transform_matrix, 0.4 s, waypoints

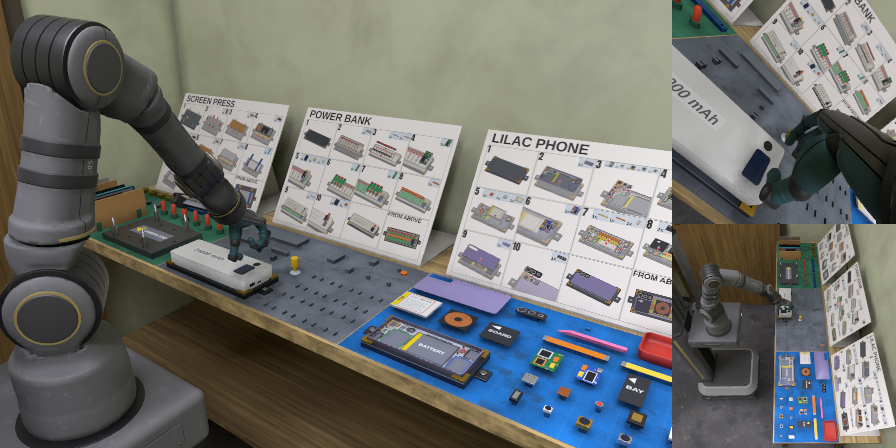R 453 98 64, 0 2 -100, 100 -4 0, 22, tips 14 15 91, 13 63 92, 5 37 62. Base. Camera -184 -594 494, 74 57 -37, 60 -80 -2
matrix: 0.038 0.999 0.002 0.453 0.999 -0.038 0.021 0.098 0.021 0.001 -1.000 0.064; gripper: 0.022; thumb: 0.014 0.015 0.091; index: 0.013 0.063 0.092; middle: 0.005 0.037 0.062
base: 0.000 0.000 0.000

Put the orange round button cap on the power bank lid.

matrix: 0.256 0.967 0.000 0.534 0.967 -0.256 0.014 0.019 0.013 -0.004 -1.000 0.078; gripper: 0.013; thumb: 0.015 0.023 0.091; index: 0.015 0.057 0.092; middle: 0.005 0.037 0.063
